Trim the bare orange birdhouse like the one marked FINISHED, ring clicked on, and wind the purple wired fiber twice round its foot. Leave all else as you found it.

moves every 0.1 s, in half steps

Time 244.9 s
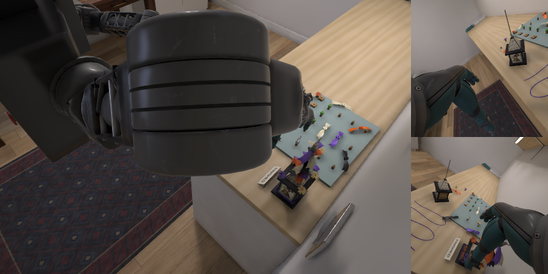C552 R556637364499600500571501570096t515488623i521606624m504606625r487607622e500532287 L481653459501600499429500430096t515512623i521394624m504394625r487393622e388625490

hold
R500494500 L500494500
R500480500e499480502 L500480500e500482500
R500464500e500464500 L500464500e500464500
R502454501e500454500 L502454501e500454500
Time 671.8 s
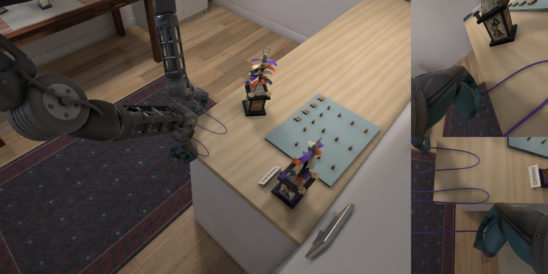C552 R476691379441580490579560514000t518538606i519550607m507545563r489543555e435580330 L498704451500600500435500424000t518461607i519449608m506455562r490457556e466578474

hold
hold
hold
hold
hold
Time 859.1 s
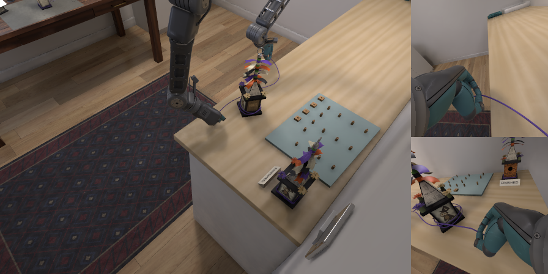C552 R516694436534574558575517436000t518539606i520549607m507545563r489543556e493570425 L586700537525596487459498409000t517461606i520452607m507455563r490457556e606594565

R500498500498488504500 L533502484499510493500
R500500500499492502500 L519500491500506496500
R499500502499496502500 L508500497
hold
hold
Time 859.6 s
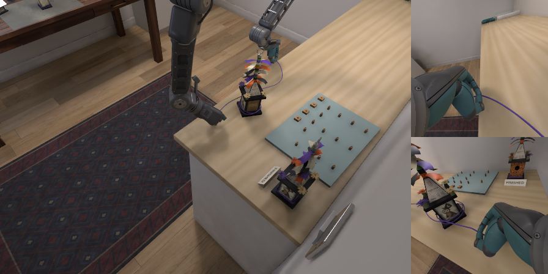C552 R516694436528575560578518441000t518539606i520549607m507545563r489543556e493568424 L591700534528595485454499411000t517461606i520452607m507455563r490457556e608594564

hold
L500498500497506497500
R501500498500496500500 L503494503495512491500
R501500498503494499500 L507488508492522483500
R504500495503490499500 L513484510487532476500
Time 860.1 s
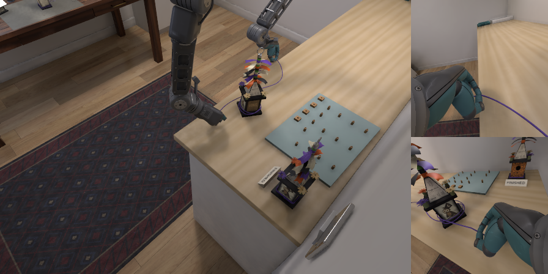C552 R516694436527575561580518442000t518539606i520549607m507545563r489543556e494569423 L592699535532592479447500415000t517461606i520452607m507455563r490457556e608594565

R503498497503488499500 L518480513483542470500
R502498495502488501500 L523478513480548467500
R502498495502488501500 L527476508476550467500
R502498495503488499500 L531476505474550471500
R504500495503488499500 L538476504472550474500
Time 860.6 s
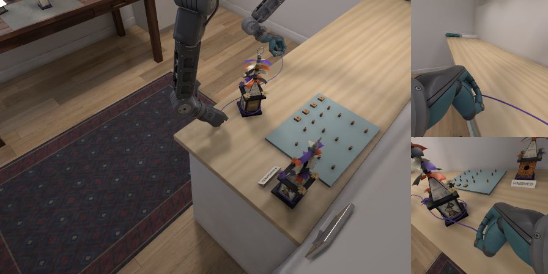C552 R516694435520573565586519452000t518539606i520549607m507545563r489543556e497569422 L599692536540575447417505445000t517461606i520452607m507455563r490457556e611594570

R503500497504490500500 L541474497471552476500
R504498495504490500500 L546474490472554479500
R502498495504492500500 L552474482475556482500
R503498497503494499500 L556474473481554485500
R503500499503496499500 L558476465487552485500e583484511
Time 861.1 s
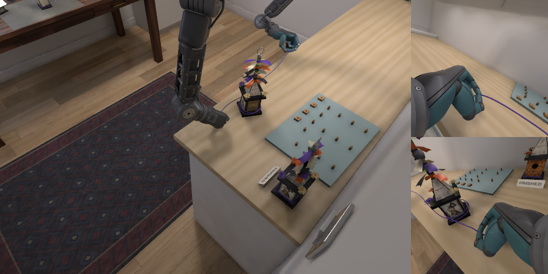C552 R517693434515571569589520460000t518539606i520549607m507545563r489543556e500570422 L611684532516553417402514490000t517461606i520452607m507455563r490457556e626593574

R501500498504500500500 L556478455491546485500e578482507
R500500500504504500500 L555482452497540483500e572482491
R498498499503506499500 L551484446498534481500
R498498499502506501500 L548486443498530481500e551484484
R497500501502508501500 L543488440498526481500e540486490
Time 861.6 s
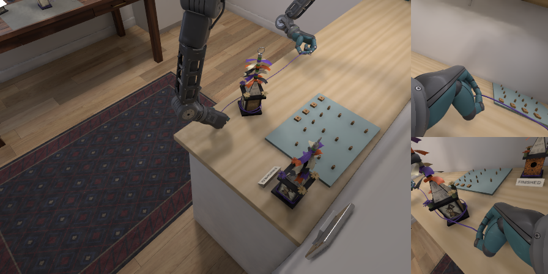C552 R517693434517569571588521458000t518539606i520549607m507545563r489543556e500571423 L623679518493549413407529524000t517461606i520452607m507455563r490457556e644588572

R500500500503508499500 L541490439498524481500e532488482
R498500499503508499500 L538492436495522482500
R501500498502508501500 L536490435495518482500
R500500500502508501500 L532490433494516484500
R498498499501506498500 L531490433493514486500
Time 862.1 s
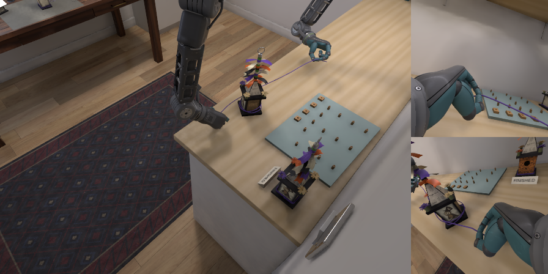C552 R518693434523567570585522452000t518539606i520549607m507545563r489543556e499572424 L633677501485548414420545539000t517461606i520452607m507455563r490457556e651586565

R498500499501506498500 L527490431494512489500
R500500500502504501500 L524490432496510489500
R502500501502504501500 L519492438495508491500
R500498500503502499500 L516492446496506494500
R497500501503502499500 L510494463497504497500
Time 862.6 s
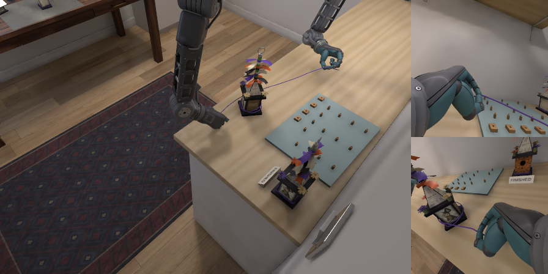C552 R517693434526566570583523449000t518539606i520549607m507545563r489543556e499572425 L639675484481545413428554544000t517461606i520452607m507455563r490457556e651585556

R500500500 L508496477499502497500
L504500491
L502500496
hold
hold
hold
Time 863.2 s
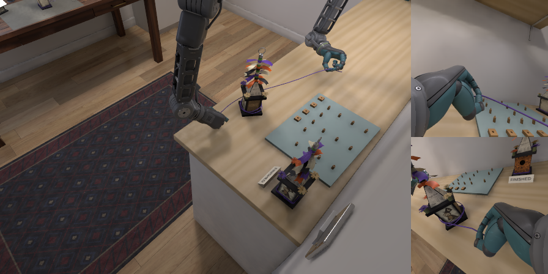C552 R518693434526566571583523448000t518539606i520549607m507545563r489543556e499572425 L640674481481545413429555544000t517461606i520452607m507455563r490457556e651585554

R502500501 L503500503 B500499500
R505500504 L505500504 B500497500
R506500505 L506500507 B500495500
R508498506 L507500508 B500494500
R511498509 L511500509 B500493500
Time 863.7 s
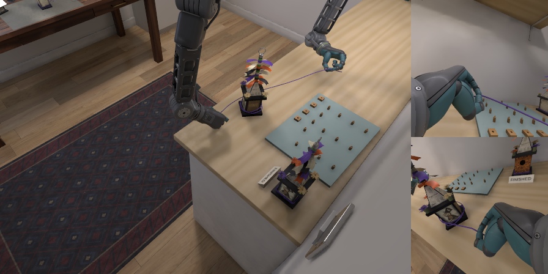C552 R518693434526566571583523448000t518539606i520549607m507545563r489543556e497572423 L640674481481545413429555544000t517461606i520452607m507455563r490457556e651585554

R512500512 L514500513 B500491500
R514500513 L516500514 B500490500
R515500516 L515500516 B500489500
R519500517 L517500516 B500488500
R518500519 L519500517 B500487500
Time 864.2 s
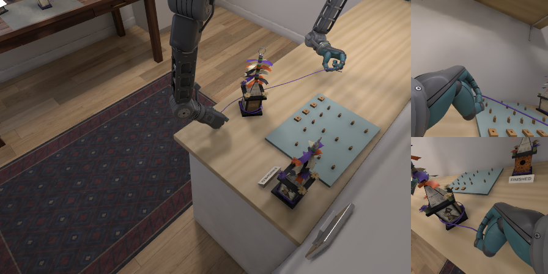C552 R518693434526566571583523448000t518539606i520549607m507545563r489543556e493570418 L640674481481545413429555544000t517461606i520452607m507455563r490457556e649584552

R518500519 L520500518 B500486500
R521500521 L521500521 B500485500
R523500522 L521500521 B500484500
R523498522 L522500523 B501484500
R523500522 L524500524e507496503 B501483500
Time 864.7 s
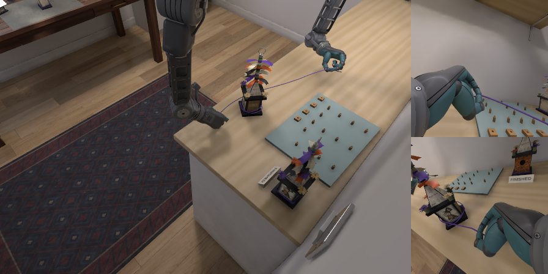C552 R518693434526566571583523448000t518539606i520549607m507545563r489543556e488570411 L640674481481545413429554544000t517461606i520452607m507455563r490457556e645583549

R525500522 L525500522 B500483500
R522500525 L523500522 B500483500
R522500523 L524500524 B500483500
R526500521 L524500524 B500483500
R521500523 L520500524500502500500 B500484500
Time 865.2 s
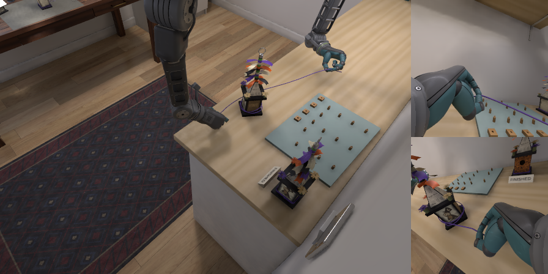C552 R517693434526566571583523448000t518539606i520549607m507545563r489543556e482570404 L640674481481545413429554544000t517461606i520452607m507455563r490457556e640582544

R523498522 L523500522 B500484501
R523500522 L523500522 B500484501
R522500519 L520500520 B500485500
R517500521 L520500520 B500486500
R518500519 L520500518 B500487500
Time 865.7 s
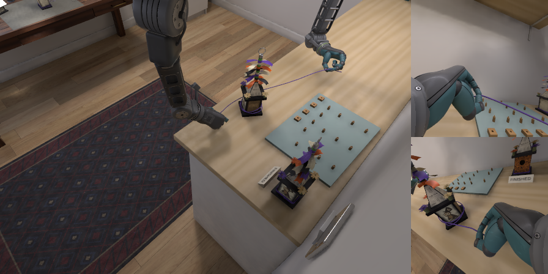C552 R517693434526566571583523449000t518539606i520549607m507545563r489543556e477570399 L640674481481545413429555544000t517461606i520452607m507455563r490457556e635581541

R517500516 L517500516 B500488500
R516500514 L516500514 B501489500
R515500516 L515500516 B501490500
R513498510 L513500510 B500491500
R508500512 L508502512 B499493500
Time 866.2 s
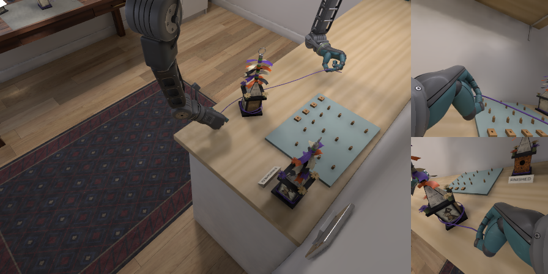C552 R517693434526566571583523449000t518539606i520549607m507545563r489543556e473571395 L639674480480545413429555544000t517461606i520452607m507455563r490457556e631581539

R507500508 L507500508 B500494500
R506500507 L508500506 B501496500
R504500500 L506498501 B500497500
R501500503 L501500503
hold
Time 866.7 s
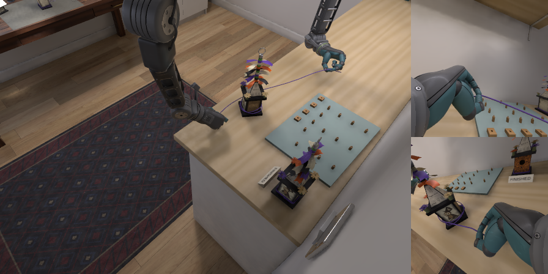C552 R517693434526566571583523449000t518539606i520549607m507545563r489543556e472571394 L639674481480545413429555544000t517461606i520452607m507455563r490457556e630581538

hold
hold
hold
L500500500
hold
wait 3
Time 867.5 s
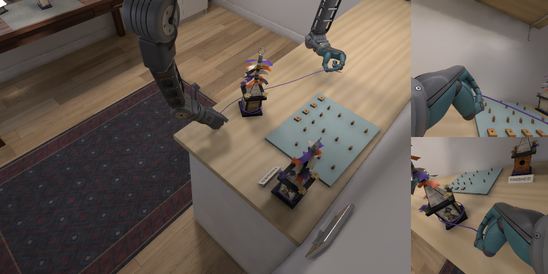C552 R517693434526566571583523449000t518539606i520549607m507545563r489543556e472571394 L640674480481545413429555544000t517461606i520452607m507455563r490457556e630581538

R500498500e494500495 Le515498505
Re490502489 L500498500e525498507
Re486504487 L502498501e533498510
Re484504486 Le532500512
Re481504485 Le533502515
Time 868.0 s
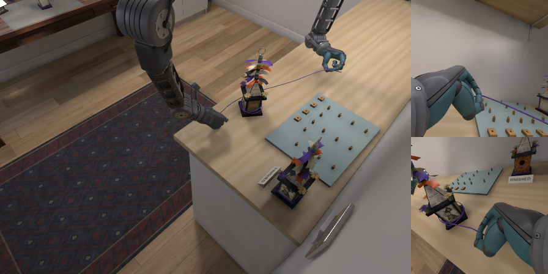C552 R517693434526566571583523448000t518539606i520549607m507545563r489543556e469572392 L640674480481545413429554544000t517461606i520452607m507455563r490457556e635581540

Re479506484 Le535502516
Re479506484 Le535504516
Re477508483 Le534504518
Re476508485 L501500503e533504519
Re475508487 L501500503e531506519
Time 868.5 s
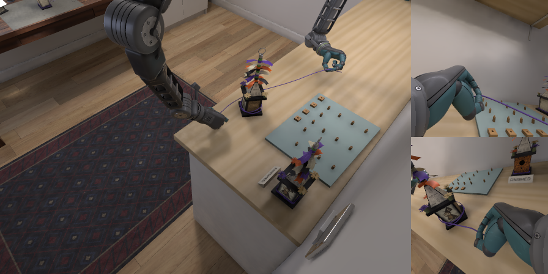C552 R517693434526566571583523448000t518539606i520549607m507545563r489543556e463574388 L639674481481545413429555544000t517461606i520452607m507455563r490457556e644582544

Re476508489 Le528506520
Re476508489 L500500500500500500500e524506520
Re477508492 L502500501e522506519
Re479508493 Le520508520
Re479508493 Le517508521
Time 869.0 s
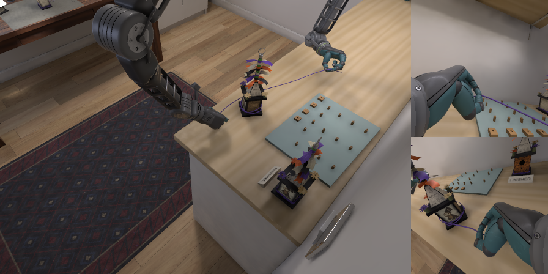C552 R517693434526566571583523448000t518539606i520549607m507545563r489543556e457576385 L640674480481546413429555544000t517461606i520452607m507455563r490457556e651584550

Re480508495 L500500500e517508521
Re482508496 Le513508519
R500500500e486508498 Le510508516
Re487506499 L502500501e508506512
Re492506499 Le506506511
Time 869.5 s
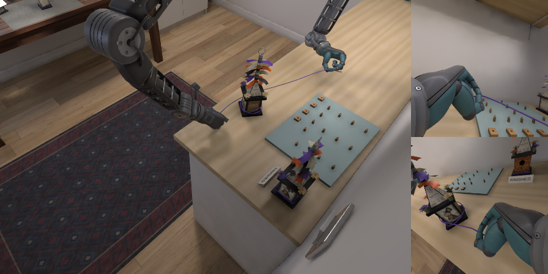C552 R517693434526566571583523448000t518539606i520549607m507545563r489543556e452578385 L640674480481545413429555544000t517461606i520452607m507455563r490457556e654586554

R500502500 L500502500
Re496504500 Le502504505
L500502500
hold
hold
hold
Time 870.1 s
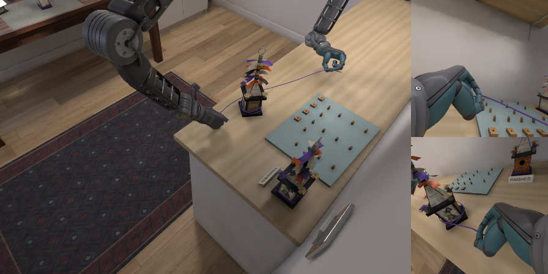C552 R517693434526566571583523448000t518539606i520549607m507545563r489543556e451579384 L640674480481545413429555544000t517461606i520452607m507455563r490457556e655587556

hold
L498494499502502501500
R500500500500502500500 L496484494503504503500e502482519
R501500498501506498500 L495470487506508505500e502470534
R501500498499508497500 L492458479509512509500e502458543
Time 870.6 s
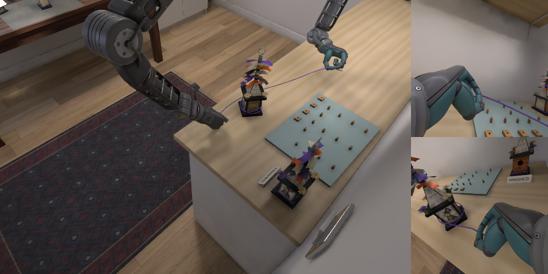C552 R517693433528565570581522446000t518539606i520549607m507545563r489543556e451579385 L638670478476548416429551549000t517461606i520452607m507455563r490457556e655583559

R501498498499508497500 L491450467511516509500e500456544
R501498498501506498500 L489448456511518509500e497460540
R502498496501506498500 L491454448511518509500
R503498497 L492462439512518508500
R502498496500500500500 L493474433510518507500
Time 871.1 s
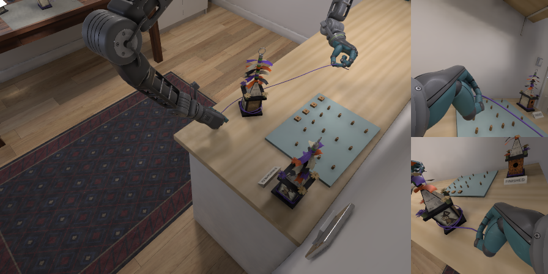C552 R518692433533565569579521442000t518539606i520549607m507545563r489543556e450579385 L635658465459554426435539565000t517461606i520452607m507455563r490457556e656574567

R502498496500498500500 L491484428507520503500
R501498498500496500500 L490490425505520502500
R501498498500494500500 L490494425505520502500
R501498498500492500500 L489496427505518502500
R501500498500492500500 L487496426506518501500
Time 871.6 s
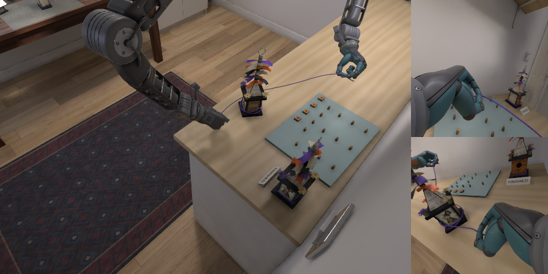C552 R518692433529565570582521446000t518539606i520549607m507545563r489543556e450579385 L632657446445556438447534577000t517461606i520452607m507455563r490457556e660575555

R501500498502492501500 L483498426504518500500e516502430
R501498498502494501500 L481498426504518502500
R501498498502494501500 L480498427502518501500
L479500431501516498500
R500500500501496503500 L477502430499512497500
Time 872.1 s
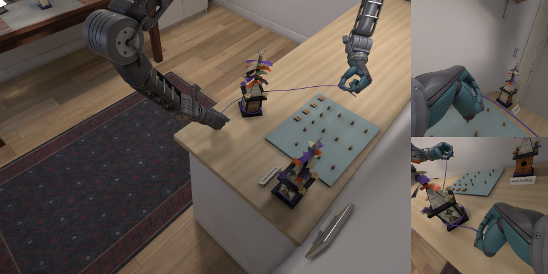C552 R518692433525564572584522451000t518539606i520549607m507545563r489543556e452578384 L626657427436557448460532586000t517461606i520452607m507455563r490457556e663576536

R500500500 L474504431498510499500
R500500500502498501500 L472508432496508498500
L470510436494508495500
R500502500504498502500 L466514439492504494500
R499502502 L464518440489502495500e475534445
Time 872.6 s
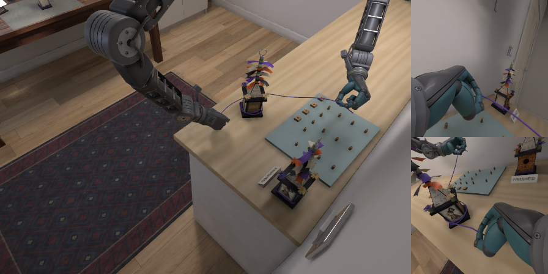C552 R518692433522563574585525453000t518539606i520549607m507545563r489543556e452578383 L618659410435557450466538586000t517461606i520452607m507455563r490457556e659582519

R500502500504500502500 L460520442487500494500
R499502502504500502500 L459520444485500493500
R499502502504500502500 L458524448485500493500
R499502502505500502500 L455524449485498495500
R499502502505500502500 L453524450483496494500
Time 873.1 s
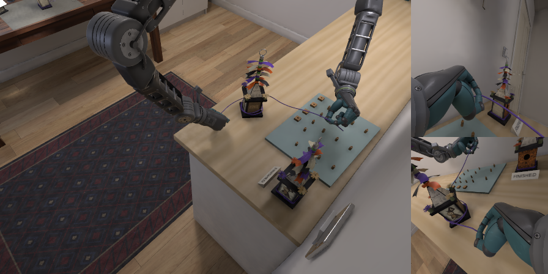C552 R518692433521561576584528454000t518539606i520549607m507545563r489543556e454578382 L607665395437552442469551580000t517461606i520452607m507455563r490457556e649594506

R499502502504500502500 L451526453482498496500
R499502502504502502500 L455524460482498496500
R500502500504502502500 L461520465485498495500
L474514475488498497500
R500500500502500501500 L484508486494498499500
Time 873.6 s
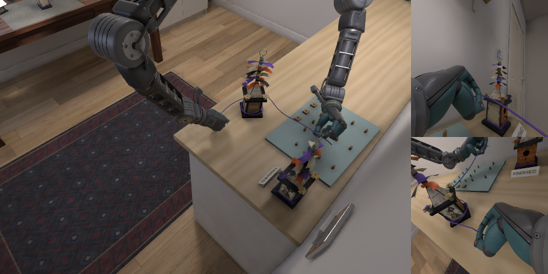C552 R518693434521559578584530454000t518539606i520549607m507545563r489543556e455579382 L597671385440546435470563572000t517461606i520452607m507455563r490457556e635604496

L492504494498498499500
hold
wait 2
Rt500506496i501495496r501500501
Rt499498500i499505499m500499505r501499504
Rt499489501i498517501m499500506r500499505
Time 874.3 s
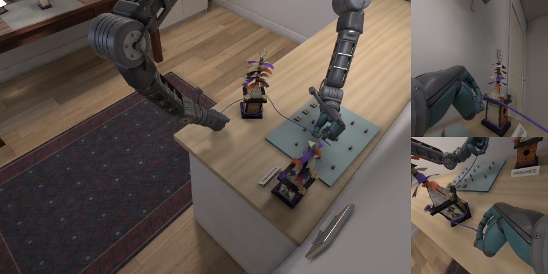C552 R518693434521559578583531454000t518539606i521550606m507545564r490542557e455579382 L597671385441546434470563571000t517461606i520452607m507455563r490457556e633605495

Rt498485501i496521501m499498508r500497507
Rt499484502i497519501m500499507r500498507
Rt500492501i499508500r500499505
Rt500498499
Ri500498500
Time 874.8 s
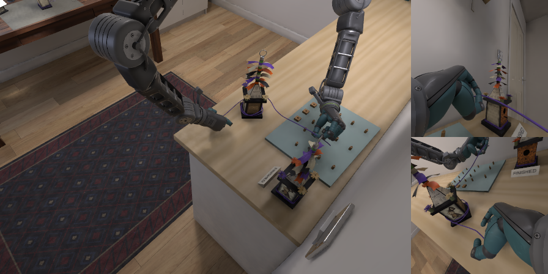C552 R518693434521559578583531454019t517523608i517571608m507543574r490540566e455579382 L597671385441546434470563571000t517461606i520452607m507455563r490457556e633605495

Ri500499500
hold
hold
hold
hold
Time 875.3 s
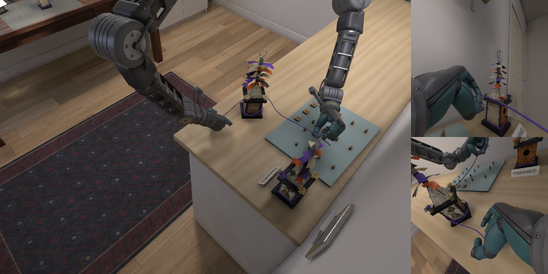C552 R518693434521559578583531454018t517524606i517570608m507543574r490540566e455579382 L597671385441546434470563571000t517461606i520452607m507455563r490457556e633605495

R499496497500502500500
R497492492500504500500
R494488484500508500500
R493480481501512498500
R489468482502516496500
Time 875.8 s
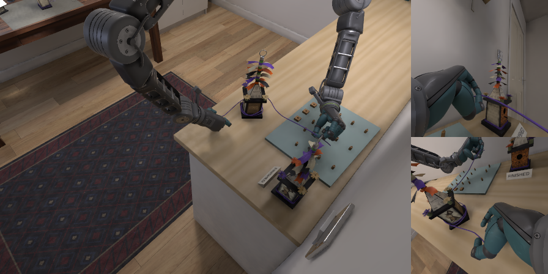C552 R517690431526559577581531450018t517524606i517570608m507543574r490540566e452576382 L597671385441546434470563571000t517461606i520452607m507455563r490457556e633605495

R485450484505520494500 L500500500
R484428493509524489500
R481408502512530483500
R479394508514534478500
R478392510516534479500
